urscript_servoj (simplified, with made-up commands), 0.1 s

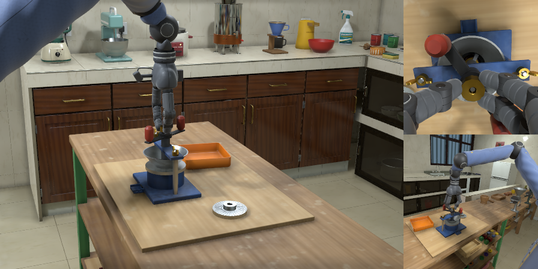R joints 134 21 -119 106 -68 35 92, 715 -47 200, 1 0 -100, 19 98 1, 18, tips 0 -21 176, 15 19 178, -15 19 178. Torso joints 549. Base. Camera 207 -1338 616, 41 86 -30, 90 -43 2
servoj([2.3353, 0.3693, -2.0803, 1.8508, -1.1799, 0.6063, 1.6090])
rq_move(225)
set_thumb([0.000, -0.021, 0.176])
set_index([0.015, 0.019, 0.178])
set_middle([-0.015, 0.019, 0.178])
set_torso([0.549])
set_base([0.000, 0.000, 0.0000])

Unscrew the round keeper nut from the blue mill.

servoj([2.3440, 0.3675, -2.0927, 1.8469, -1.1654, 0.6171, 1.2239])
rq_move(250)
set_thumb([0.000, -0.005, 0.170])
set_index([0.015, 0.008, 0.174])
set_middle([-0.015, 0.007, 0.173])
set_base([0.000, 0.000, -0.0002])
